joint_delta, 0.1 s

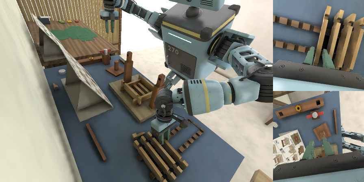R joints 153 74 -105 113 -74 103 -50, 420 -396 297, 1 0 -100, -100 1 -1, 28. L joints 126 42 -123 95 83 -77 144, 529 331 46, -1 32 -95, 100 1 0, 26. Torso joints 391. Base. Camera 849 453 567, -51 -57 -65, -80 59 11

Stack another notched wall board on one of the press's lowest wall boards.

L488496494495490517507500
